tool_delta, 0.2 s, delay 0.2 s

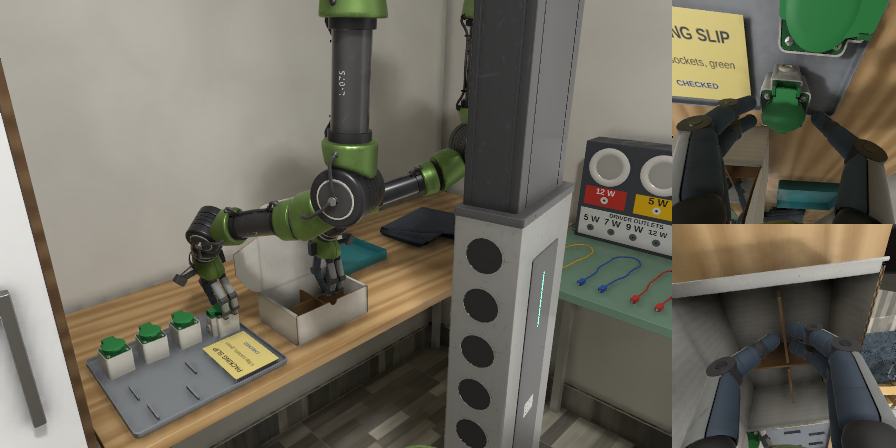R -41 590 1130, 2 100 -6, 64 -6 -77, 8, tips 0 -13 145, 12 12 146, -12 12 146. L -291 583 1051, 13 99 11, -65 1 76, 60, tips 0 39 145, 12 -38 147, -12 -38 147. Base. Camera 653, -1 35 94, 100 3 0

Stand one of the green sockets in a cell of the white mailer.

R499504434500500500504t500498500i500502500m500502500 L503499515500500500477t500492500i500506500m500506500 B500500500
